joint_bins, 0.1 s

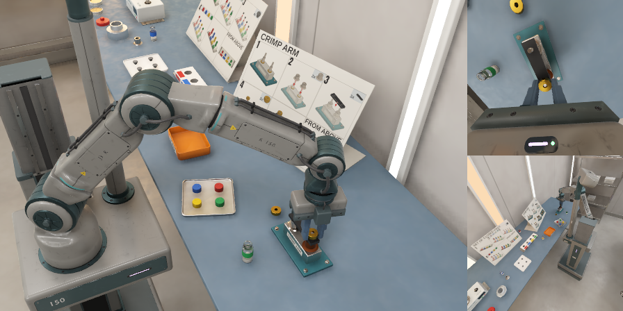R joints -59 35 1 80 -1 66 77, 351 502 91, 0 -1 -100, 28 96 -1, 24. Torso joints 445. Base. Camera 914 42 929, -69 32 -65, 42 91 0

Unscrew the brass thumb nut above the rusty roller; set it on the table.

135 128 138 128 122 128 86 0 128 128 128 128
